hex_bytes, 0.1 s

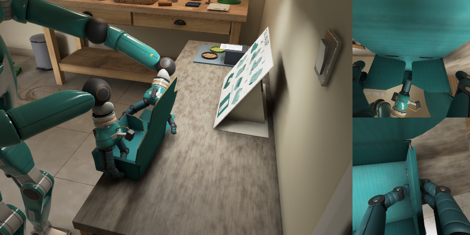R -148 565 547, 20 95 -24, -38 -15 -91, 3, tips 0 -9 142, 12 10 146, -12 11 146. L -88 552 738, -25 63 -74, 95 1 -32, 126, tips 0 95 132, 12 -94 134, -12 -94 134. Base. Camera 1383, 1 57 82, 100 -2 0

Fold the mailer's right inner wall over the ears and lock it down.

800800800800800800FFF8008008008008008008008008007FF7F77F67F58007F70008007EA80F80081380D80081A80E800800800
